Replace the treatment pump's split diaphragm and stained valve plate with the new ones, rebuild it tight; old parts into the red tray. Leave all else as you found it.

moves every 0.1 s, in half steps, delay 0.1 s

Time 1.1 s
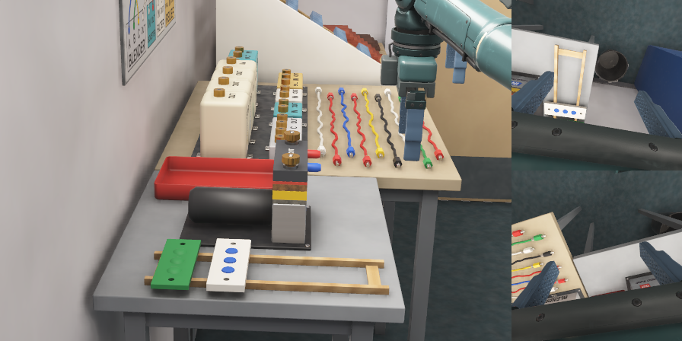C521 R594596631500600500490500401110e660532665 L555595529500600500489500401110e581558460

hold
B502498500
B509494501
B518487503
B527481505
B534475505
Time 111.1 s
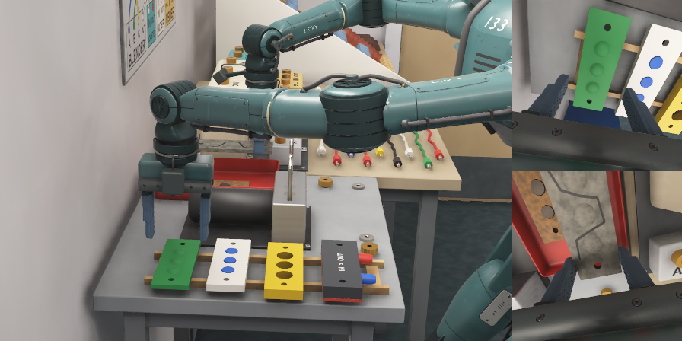C521 R504641654500600500505500600057e564574700 L471643553500600500600500494074e532580510

R502556500 L500538508
R500572500 L500550508
R500568500 L500548504500498500500
R500546500e496512494 L500536502
R500524500 L500520500
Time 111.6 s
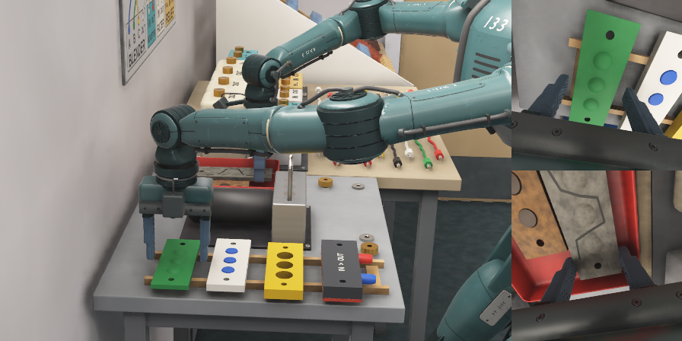C521 R505657654500600500505500600057e562580698 L471653555500600500600500495074e532585513

L500508500
hold
hold
L500500500500500500460
L500500500500500500460
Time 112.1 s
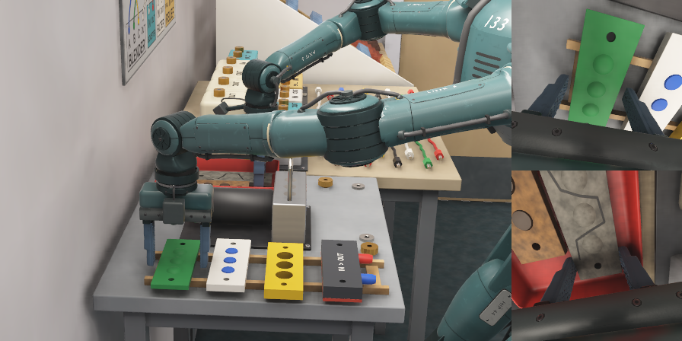C521 R504658654500600500505500600057e562581698 L471655555500600500600500495074e532586514

L500500500500500500460
L500500500500500500460
L500500500500500500490
L500500500500500500490
L498500500500500500490
hold
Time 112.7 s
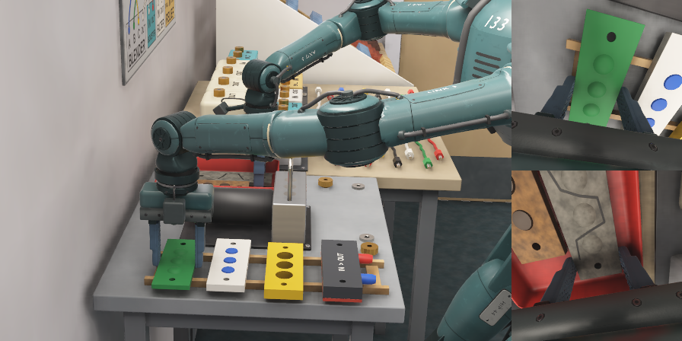C521 R504658654500600500505500600057e562581698 L471655555500600500600500495057e532586514

L500500500
hold
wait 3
R500504500500500500510 L500480500
R500504500500500500506 L500456502
L508428510
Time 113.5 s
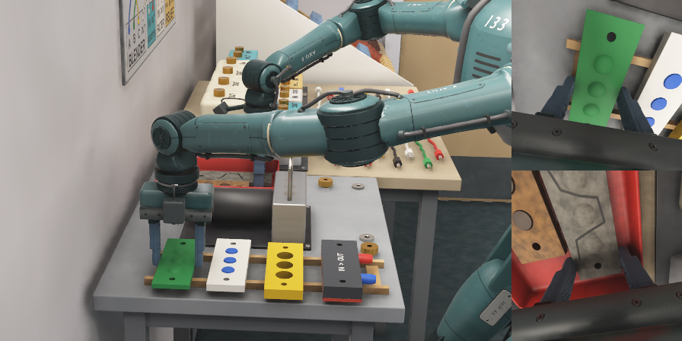C521 R504658654500600500505500600061e562581698 L471654555500600500600500495057e532585513

R502498500 L519412521
R502482500 L536410536
R502460500500500500477 L551418550
R506442500500492500500 L561426557
R514436499500482500500 L565434563502500498500
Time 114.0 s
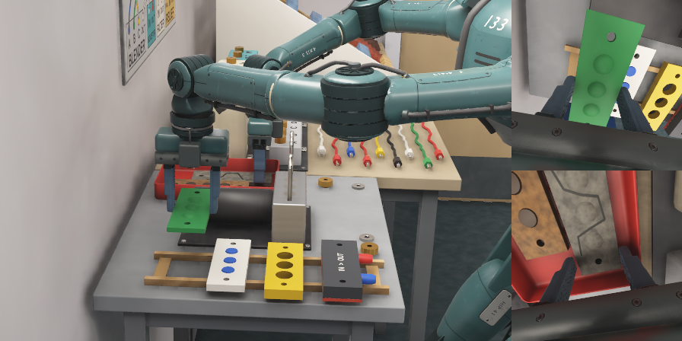C521 R505654654500600500505500600055e562579698 L478632562499600500600501495057e532575509

R534448496500472500500 L567442567
R554468493500466500500 L569446567
R564484495500464500500 L572450571
R568494495500462498500 L574456572
R568500493500462498500 L574462572
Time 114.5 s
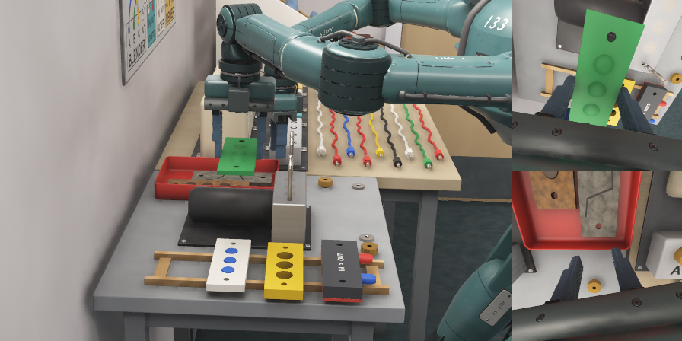C521 R515643653499600500479500598040e570574704 L497616580500600500600500495057e531567513

R568504493500462500500 L574470572e498474544
R568506495500462500500e535494520 L567490565
R568508495500462498500 L557508553
R566508493500462498500 L534526532
R568510493500462500500 L513534511
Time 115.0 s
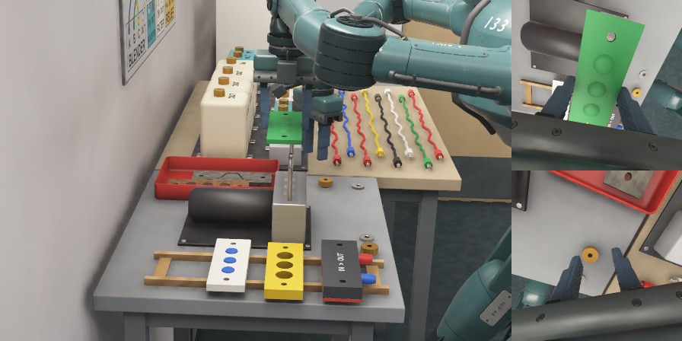C521 R534644652500600500445500583040e579574710 L516611597500600500600500495057e531563524

R568512493500462500500 L502524502
R566512495500464498500
R556510495500468498500
R546510496500474500500
R526506497500486500500
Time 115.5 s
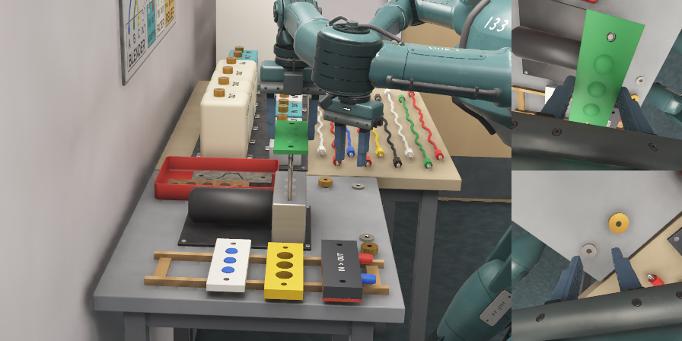C521 R552646650500600500420500560040e588575714 L518616599500600500600500495057e530565525

hold
R500500500
hold
L500500500
L500502500
L500504498
L500506498
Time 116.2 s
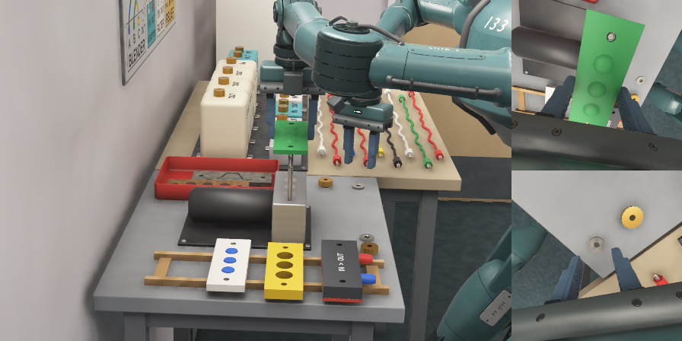C521 R555647650500600500416500555040e590576714 L517616599500600500600500495057e530565525

L500508500
L500512500
L502514500
L500510500
hold
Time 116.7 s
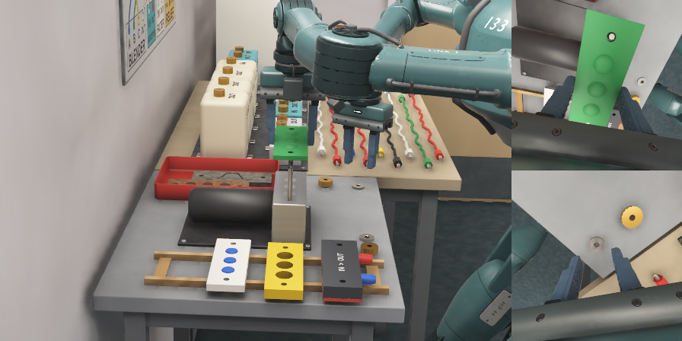C521 R555647650500600500416500555040e590576714 L517619599500600500600500495057e530567525

hold
L500514500
L500532500
L500552500
L500564498
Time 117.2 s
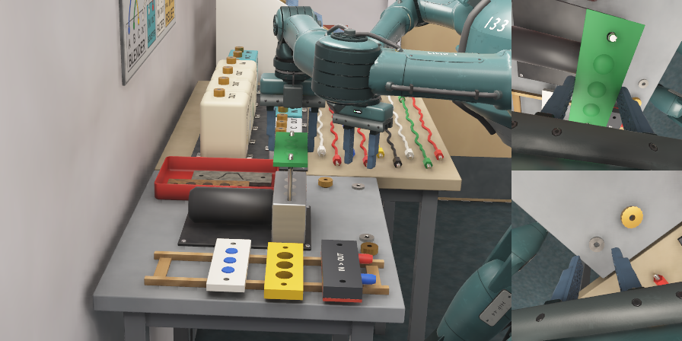C521 R555647650500600500416500555040e590576714 L517623599500600500600500495057e530569525

L500564500
L500552500
L500534500
L500522500
L500510500
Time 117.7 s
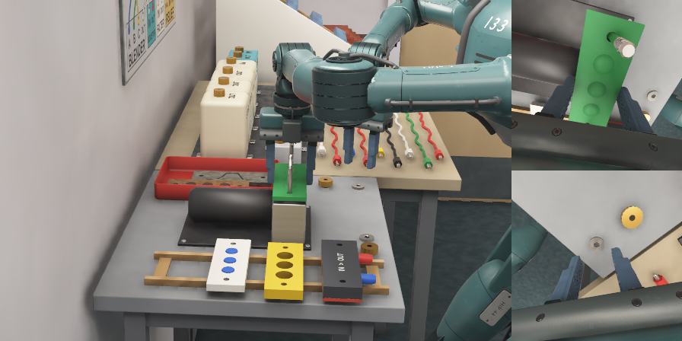C521 R555647650500600500416500555040e590576714 L517637599500600500600500495057e530576525

hold
hold
L500502500500500500517
hold
hold
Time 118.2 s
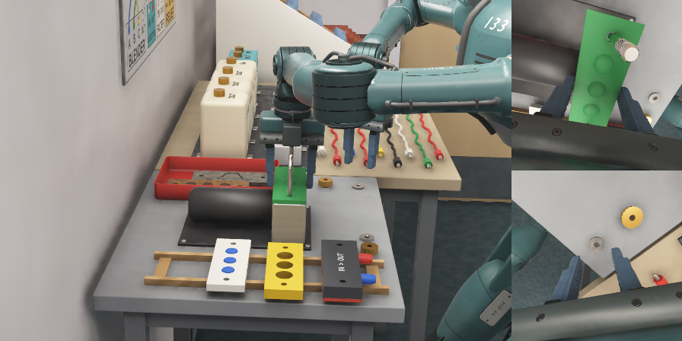C521 R555647650500600500416500555040e590576714 L517638599499600500600501495063e530577525

hold
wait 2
L500492500
L500476498
L499464488
L498460468
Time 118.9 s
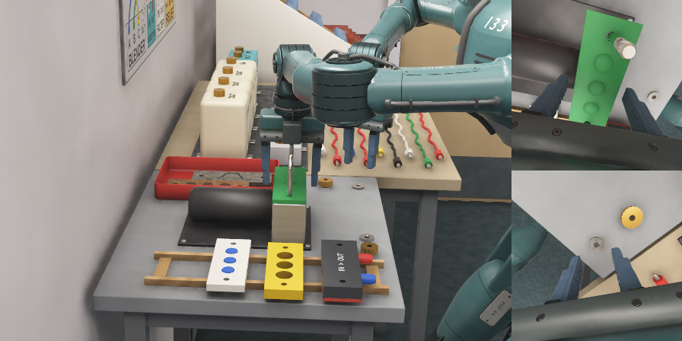C521 R555647650500600500416500555040e590576714 L517636599500600500600500495074e530576525

L495472442
L494490418
L493506406
L493516402500500498500
L493522402
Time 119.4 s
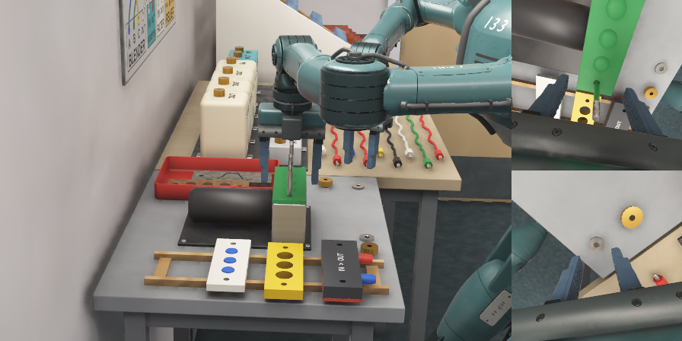C521 R555647650500600500416500555040e590576714 L516631582499600500600501495074e532573508

L493524402
L493526406
L494528410500498500500
L494526424
L495518446
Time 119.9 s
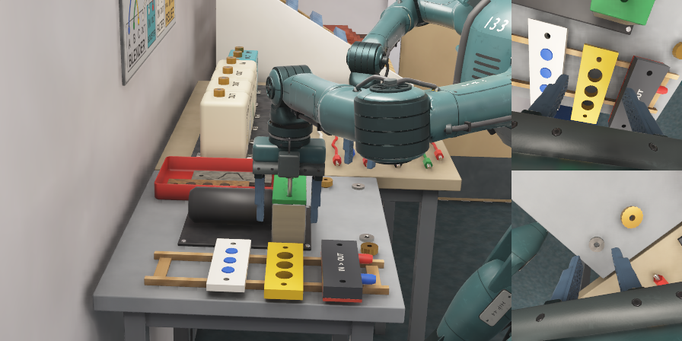C521 R555647650500600500416500555040e590576714 L514638556500600500600500495074e542576485

L497512470
L499506488
hold
hold
L500514500
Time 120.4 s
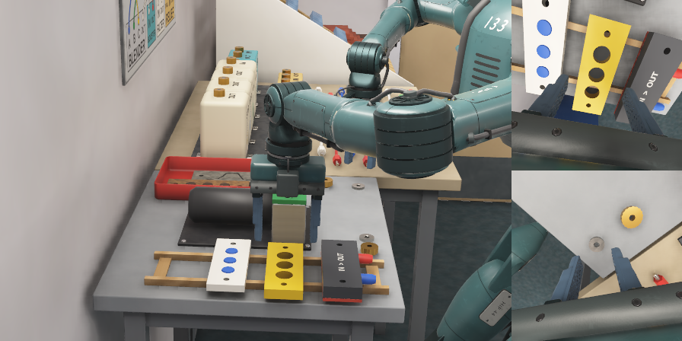C521 R555647650500600500416500555040e590576714 L513641548500600500600500496074e546577480

L500532500
L500548498
L500554500
L500546500e496514508
L500532500
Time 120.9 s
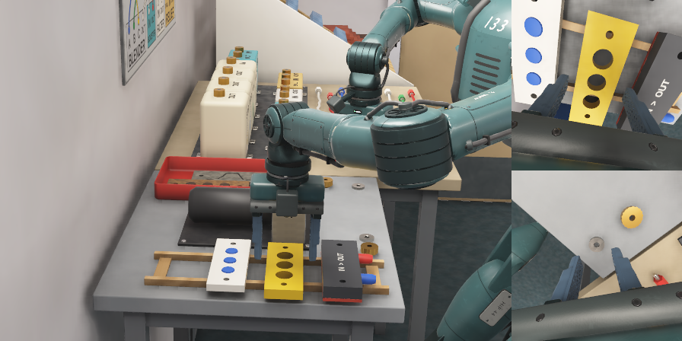C521 R555647650500600500416500555040e590576714 L513650548500600500600500496074e545581481

L500514500
hold
hold
L500500500500502500460
L500500500500502500460
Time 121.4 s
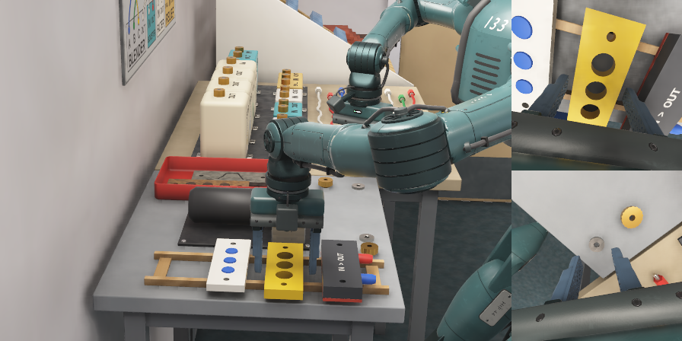C521 R555647650500600500416500555040e590576714 L513654548500600500600500496074e545582481

L500500500500500500460
L500500500500498500460
L500500500500500500490
L500500500500500500490
L500500500500500500490
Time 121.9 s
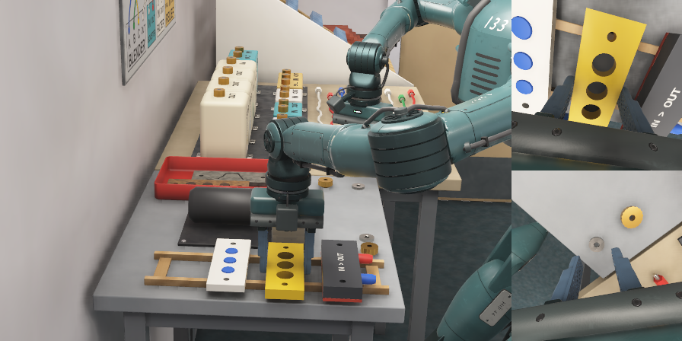C521 R555647650500600500416500555040e590576714 L513654547500600500600500495057e545582481

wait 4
L500482500
L500460500
R500500500 L498432502
L498412504
L501400512
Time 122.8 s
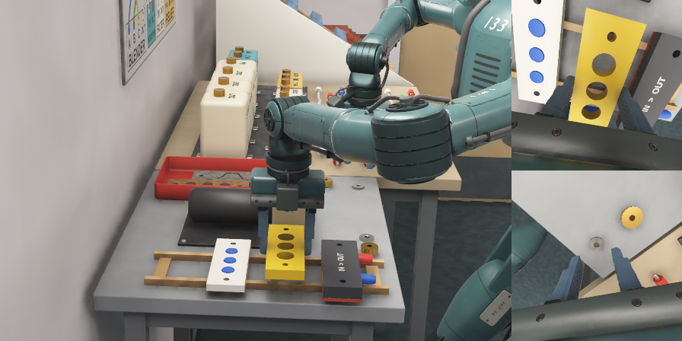C521 R555647650500600500416500555040e590576714 L513643548500600500600500495057e545579480

L501398518
L501400530
L502406540
L503412552e478450541
L503418562
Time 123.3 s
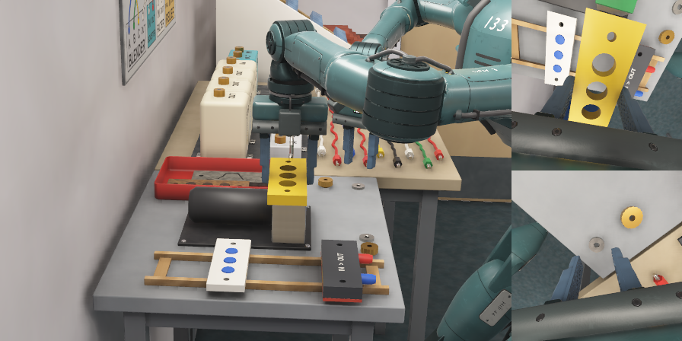C521 R555647650500600500416500555040e590576714 L514617555500600500600500495057e543568484

L506430574
L506442582
L507458592
L507474598
L507496600
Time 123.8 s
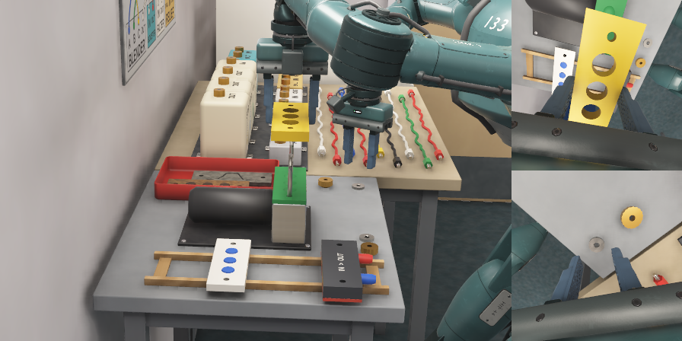C521 R555647650500600500416500555040e590576714 L516601577500600500600500495057e535557503

L507516596
L506544580
L505562558
L501560530
L500546510
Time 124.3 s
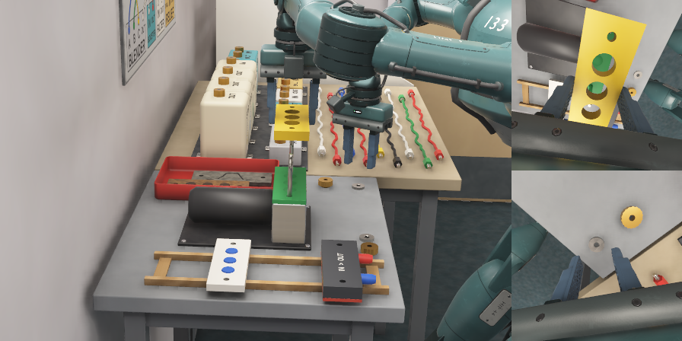C521 R555647650500600500416500555040e590576714 L518610598500600500600500495057e531559524

L500524502
hold
hold
L500500498
L500504498
L500506498
